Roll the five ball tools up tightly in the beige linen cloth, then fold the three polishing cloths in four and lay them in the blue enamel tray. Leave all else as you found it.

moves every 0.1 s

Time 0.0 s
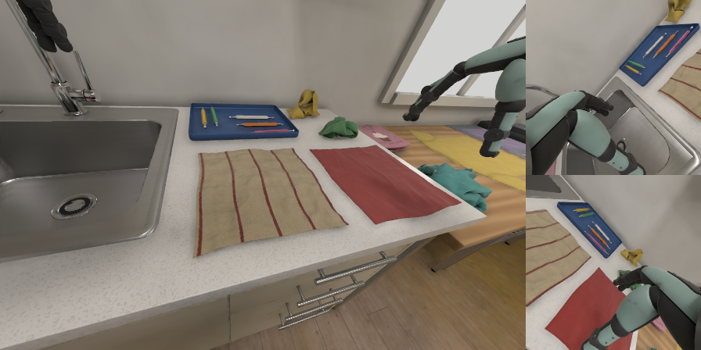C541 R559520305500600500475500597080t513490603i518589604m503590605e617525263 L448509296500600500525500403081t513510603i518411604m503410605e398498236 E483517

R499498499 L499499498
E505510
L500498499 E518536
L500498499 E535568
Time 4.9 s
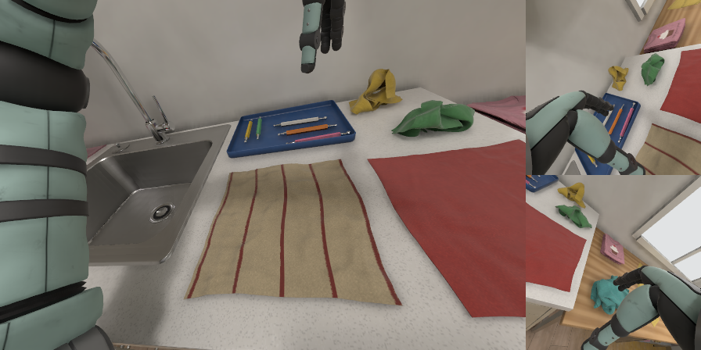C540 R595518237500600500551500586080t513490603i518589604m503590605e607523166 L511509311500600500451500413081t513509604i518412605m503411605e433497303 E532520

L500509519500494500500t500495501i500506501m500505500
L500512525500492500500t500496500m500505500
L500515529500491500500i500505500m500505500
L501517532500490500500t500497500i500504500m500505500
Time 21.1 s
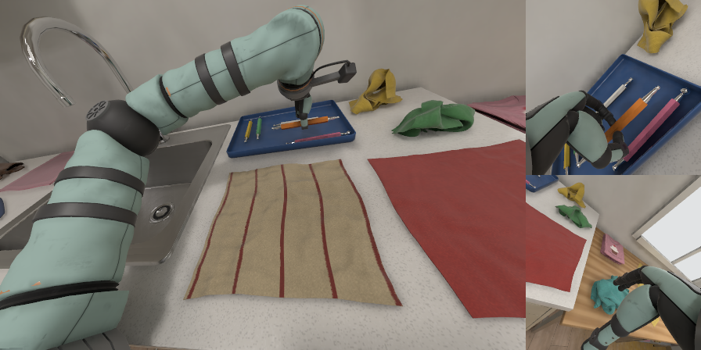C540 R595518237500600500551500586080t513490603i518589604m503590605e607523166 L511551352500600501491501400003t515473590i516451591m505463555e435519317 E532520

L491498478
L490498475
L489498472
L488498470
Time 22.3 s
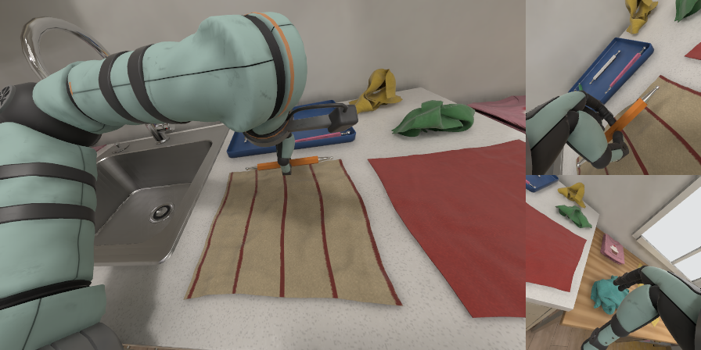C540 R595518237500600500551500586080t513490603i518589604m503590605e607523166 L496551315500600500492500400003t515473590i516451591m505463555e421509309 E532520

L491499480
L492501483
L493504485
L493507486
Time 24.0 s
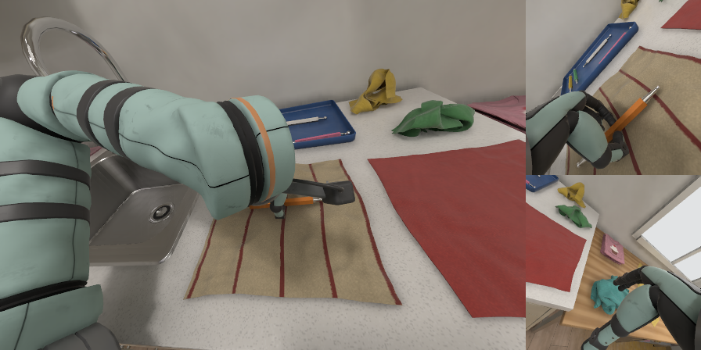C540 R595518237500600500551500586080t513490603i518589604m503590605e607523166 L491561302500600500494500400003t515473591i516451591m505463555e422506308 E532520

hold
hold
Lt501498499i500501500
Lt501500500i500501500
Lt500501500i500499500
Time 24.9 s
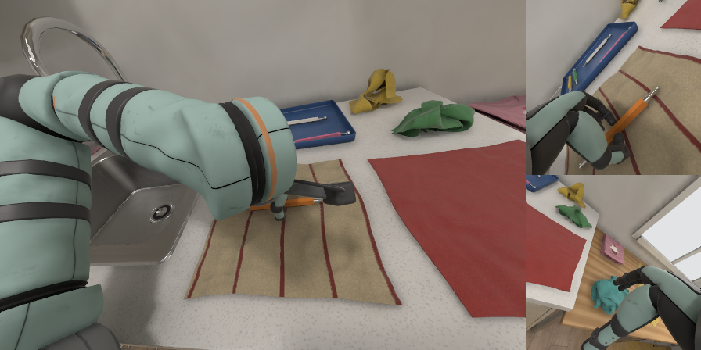C540 R595518237500600500551500586080t513490603i518589604m503590605e607523166 L491561302500600500494500400008t514476591i515448592m505463555e422506308 E532520

Lt500502500m500500505
Lm500500505
Lm500500504
hold
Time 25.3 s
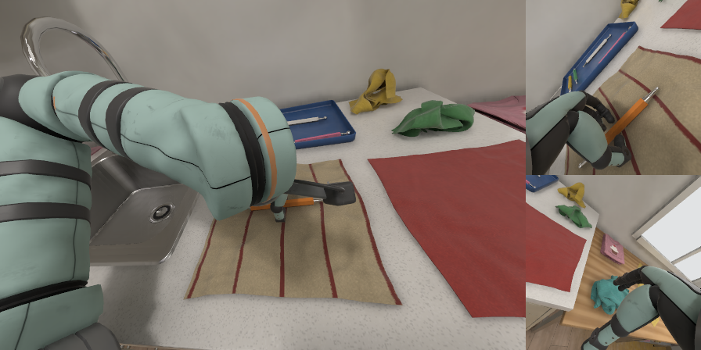C540 R595518237500600500551500586080t513490603i518589604m503590605e607523166 L491561302500600500494500400012t514478591i515443592m505464561e422506308 E532520

hold
hold
hold
L499495499
L499490500
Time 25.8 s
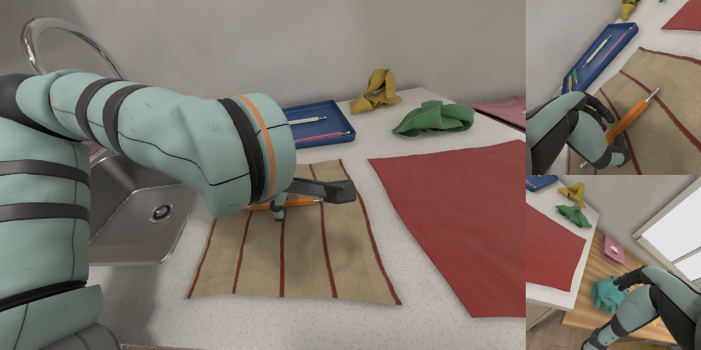C540 R595518237500600500551500586080t513490603i518589604m503590605e607523166 L491561302500600500494500400012t514478591i515443592m505464562e422506308 E532520

L499486500
L499485501
L501485507
L503485514
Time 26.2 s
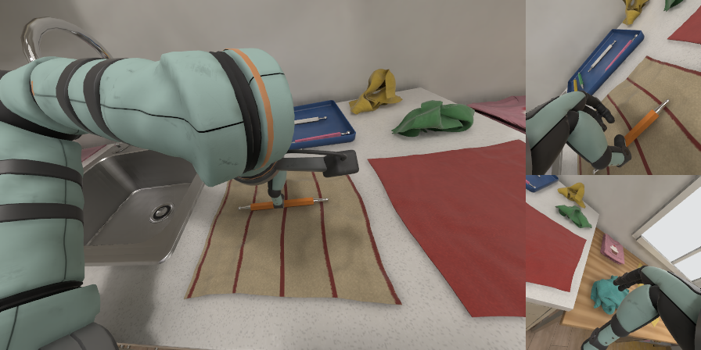C540 R595518237500600500551500586080t513490603i518589604m503590605e607523166 L492555304500600500494500400012t514478591i515443592m505464562e420505307 E532520

L505486523
L507487530
L507490533
L508493534
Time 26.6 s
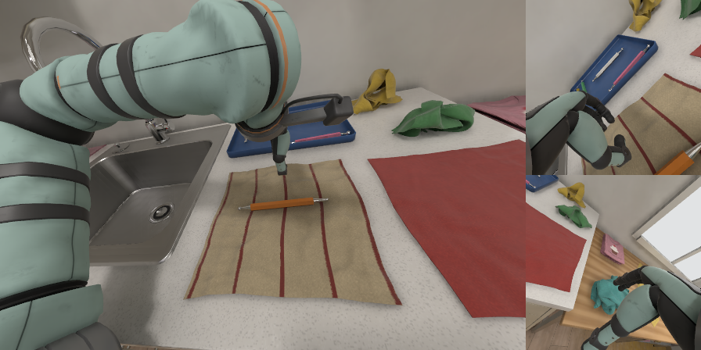C540 R595518237500600500551500586080t513490603i518589604m503590605e607523166 L495550317500600499494499400012t514478591i515443592m505464562e420507308 E532520

L509496534
L509498534
L510499537501501499500
L512499539
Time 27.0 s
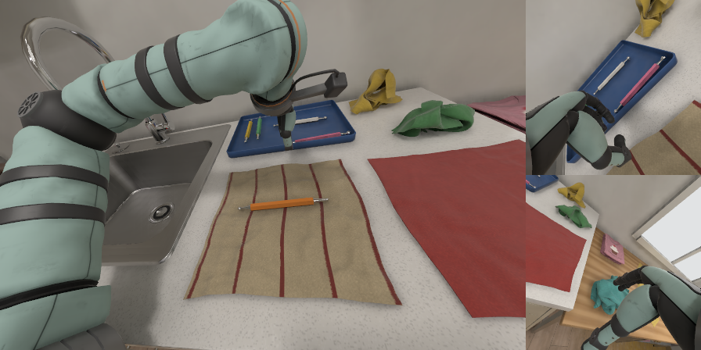C540 R595518237500600500551500586080t513490603i518589604m503590605e607523166 L501549335500600499493499400012t514478591i515443592m505464562e423512312 E532520

L512500540501502499500
L513500541
L512500541502502500500
L512500539502503500500
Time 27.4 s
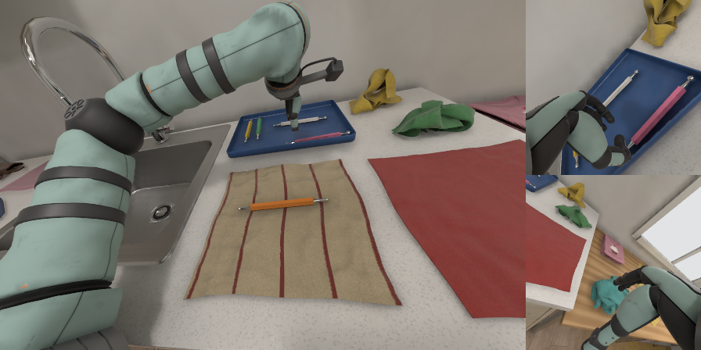C540 R595518237500600500551500586080t513490603i518589604m503590605e607523166 L507549353499600499491499400012t514478591i515443592m505464562e430517315 E532520

L511500537
L509500534501502499500
L507501529
L505501524501501499500
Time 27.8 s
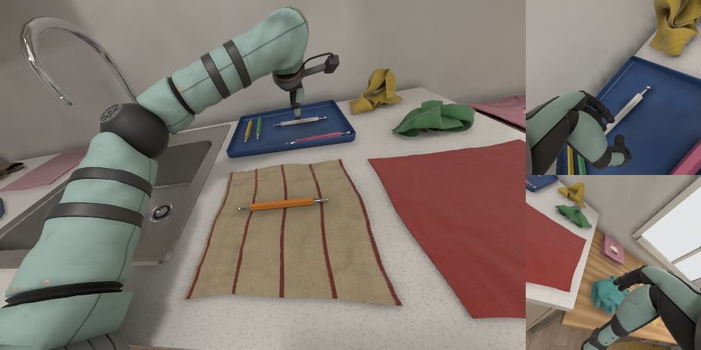C540 R595518237500600500551500586080t513490603i518589604m503590605e607523166 L510550366500600499489499401012t514478591i515443592m505464562e438521317 E532520

L503503520
L501507518
L501509516
L500511514
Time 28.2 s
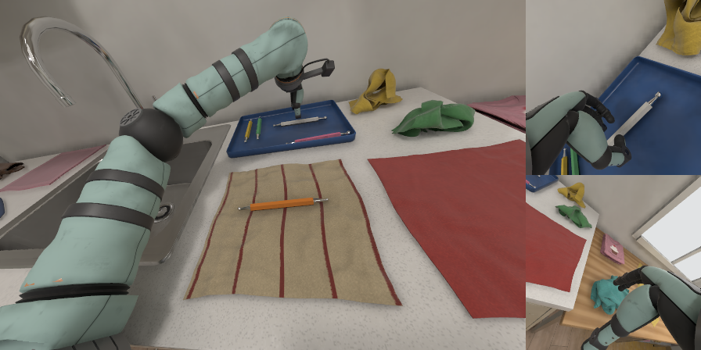C540 R595518237500600500551500586080t513490603i518589604m503590605e607523166 L512554376500600499488499401012t514478591i515443592m505464562e443525319 E532520

L500510509
L500506505
L499502502
hold
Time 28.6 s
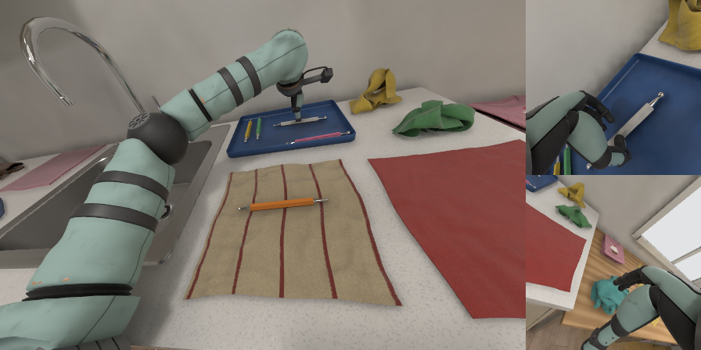C540 R595518237500600500551500586080t513490603i518589604m503590605e607523166 L512557379500600500488500401012t514478591i515443592m505464562e444527319 E532520

hold
L499499499
hold
L499501499
L499504499
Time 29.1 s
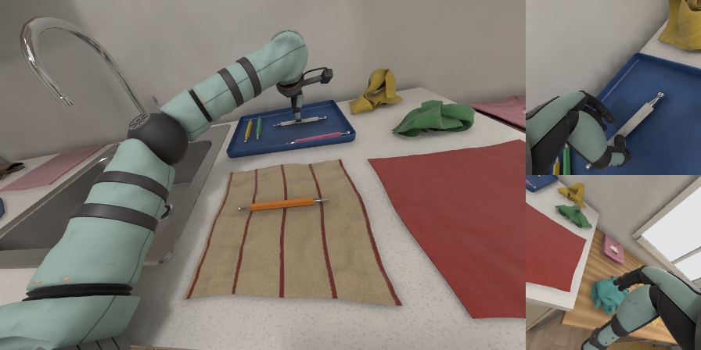C540 R595518237500600500551500586080t513490603i518589604m503590605e607523166 L512557379500600500488500401012t514478591i515443592m505464562e444527319 E532520

L499506499
L499507499
L499507499
L499505499
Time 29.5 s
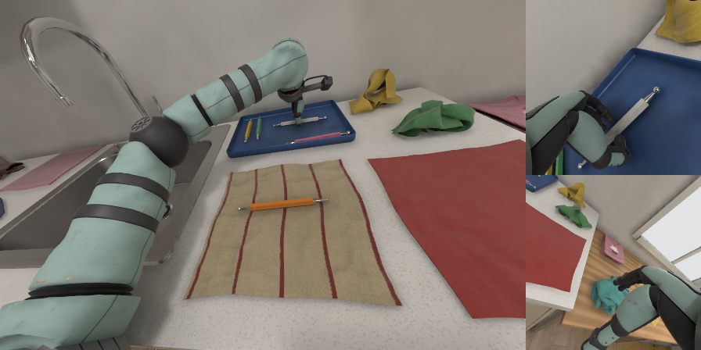C540 R595518237500600500551500586080t513490603i518589604m503590605e607523166 L512561379500600500488500401012t514478591i515443592m505464562e443529320 E532520

hold
hold
L499499499
Li499500500
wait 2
Lt500495500i500505501
hold
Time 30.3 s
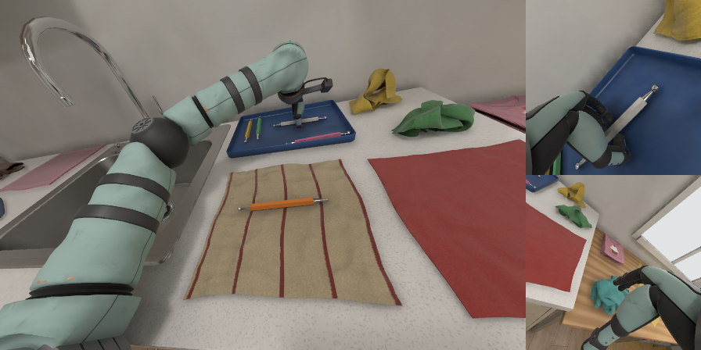C540 R595518237500600500551500586080t513490603i518589604m503590605e607523166 L512562379500600500488500401011t514478591i514444591m505464562e443529320 E532520

Li500505500
Li501505500
Lt500498500i500505500
Lt500503500i500501500
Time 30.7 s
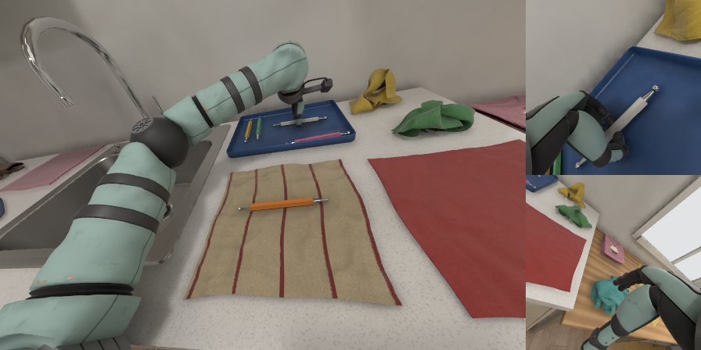C540 R595518237500600500551500586080t513490603i518589604m503590605e607523166 L512562379500600500488500401004t514474591i515450592m505464562e443529320 E532520

Lt500500499i500501499m500500499
Lt501498498i501502498m500500497
hold
Lt501496498i501503499m500500497
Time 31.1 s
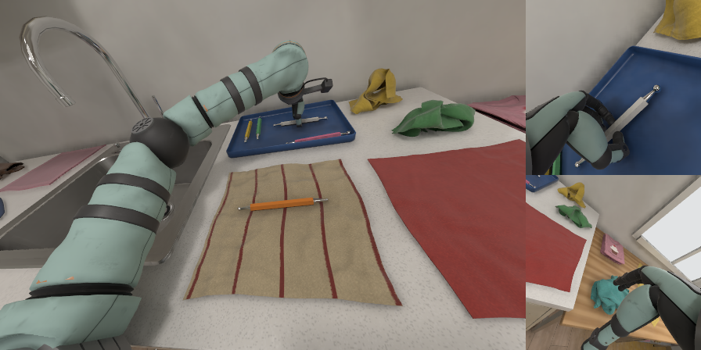C540 R595518237500600500551500586080t513490603i518589604m503590605e607523166 L512562379500600500488500401004t515474590i516451591m505464560e443529320 E532520

Lm500500497
Lt500497499
Li500503499m500500497
Lt500497499
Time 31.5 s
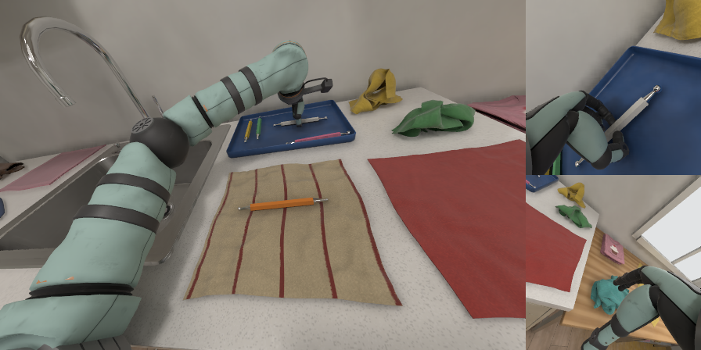C540 R595518237500600500551500586080t513490603i518589604m503590605e607523166 L512562379500600500488500401004t515474590i516451591m505464556e443529320 E532520

Lt500496499i500504499
L499496499
L499493499m500499499
L499490499
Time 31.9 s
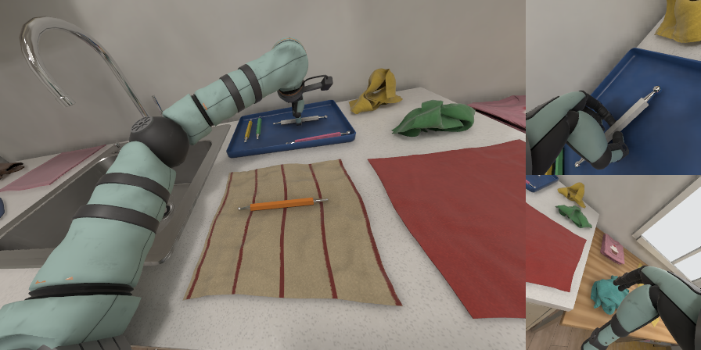C540 R595518237500600500551500586080t513490603i518589604m503590605e607523166 L512560379500600500488500401003t514474590i515452591m505463555e443529320 E532520

L498489498
L498488497
L499487497
L499489498
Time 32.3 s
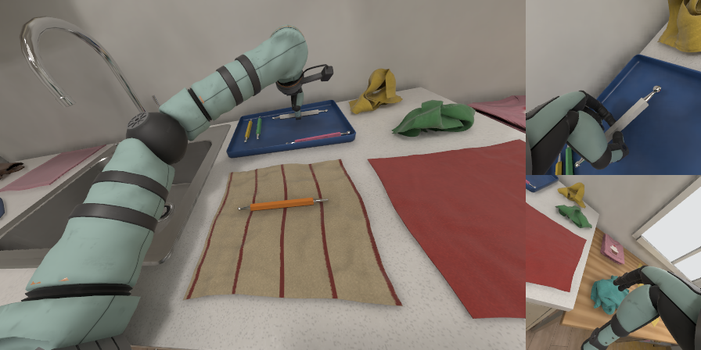C540 R595518237500600500551500586080t513490603i518589604m503590605e607523166 L512556378500600500488500401004t514474590i515452591m505463554e444527319 E532520

hold
L499498499
hold
hold
L498496494
